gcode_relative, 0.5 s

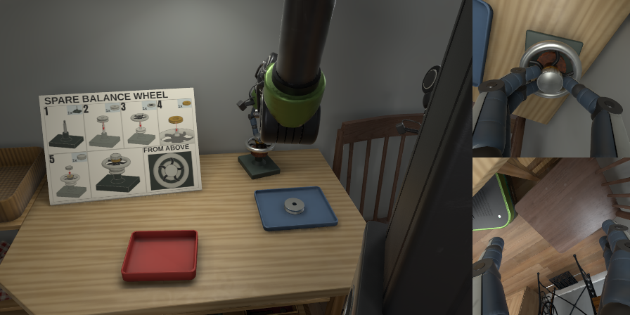R 566 -21 120, 0 0 -100, 100 0 0, 126, tips 0 -75 146, 12 74 147, -12 74 147. L 595 433 122, -1 0 -100, 64 77 -1, 29, tips 0 23 146, 12 -22 147, -12 -23 147. Base. Camera -332 151 640, 79 31 -53, 37 -93 2

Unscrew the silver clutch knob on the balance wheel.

T2 G91 G1 X-1.2 Y0.7 Z-0.1 A0.3 B0.0 C58.7 S11.3
T2 M100 (thumb) 0.0 -25.2 -14.9
T2 M100 (index) 0.0 18.7 -7.9
T2 M100 (middle) 0.0 18.6 -9.2
